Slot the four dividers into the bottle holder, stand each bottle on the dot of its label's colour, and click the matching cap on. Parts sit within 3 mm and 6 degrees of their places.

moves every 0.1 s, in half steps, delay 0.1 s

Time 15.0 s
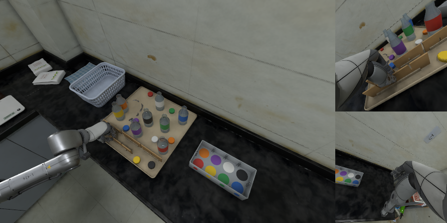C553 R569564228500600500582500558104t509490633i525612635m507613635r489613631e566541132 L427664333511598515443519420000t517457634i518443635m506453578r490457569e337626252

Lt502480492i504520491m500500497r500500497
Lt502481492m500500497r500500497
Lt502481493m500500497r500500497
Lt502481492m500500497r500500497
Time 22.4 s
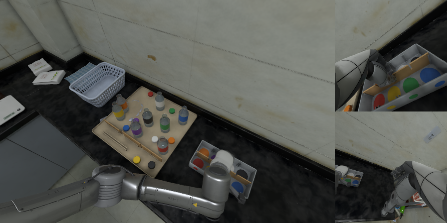C553 R569564227500600500582500558104t509490633i525612635m507613635r489613631e566541132 L555665296509599511446514417000t517458634i518442636m507452567r489453560e448627272

Lt500501500i500499500
hold
Lt499504500i499496499
Lt499509500i499490499m500500502r500502504
L498492501t498511501i498488500m500501507r500503507
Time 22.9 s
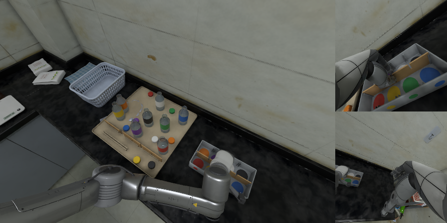C553 R569564227500600500582500558104t509490633i525612635m507613635r489613631e566541132 L555666296508599511446513417002t516463634i517437635m507452568r489454561e448627272

L498478501t499507501i499492501m500501505r500503507
L494462500m500501507r500501506e503488514
L484444502m500500506r500500504
L467432509m500500506
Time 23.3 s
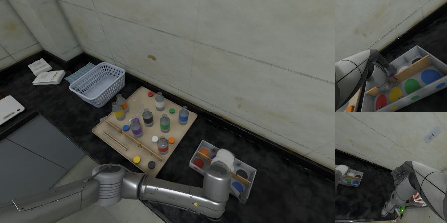C553 R569564227500600500582500558104t509490633i525612635m507613635r489613631e566541132 L554658297509599511446514417013t515470635i516429636m507453577r489457570e447625275

L443430514m500500502
L422436520498502501500m500500502r500500501
L410446523
L404452525497500503500e437502538
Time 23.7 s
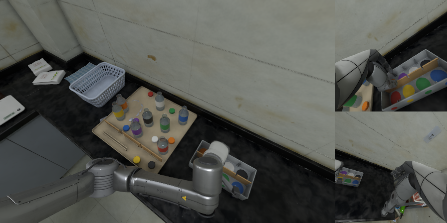C553 R569564227500600500582500558104t509490633i525612635m507613635r489613631e566541132 L541646300510599510445514417012t515470635i516429636m507453580r489457571e436627281

L403458526498500505500
L401462526498502505500
L399466527
L397470528499502503500
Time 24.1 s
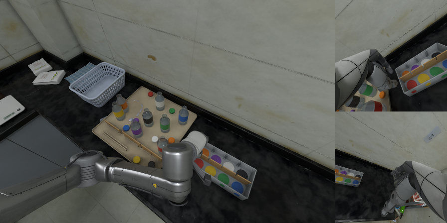C553 R569564228500600500582500558104t509490633i525612635m507613635r489613631e566541132 L521637305508599509445512418012t515470635i516429636m507453580r489457571e420628287

L396474526498502505500
L396478526e417492524
L394484527497502503500
L394496527
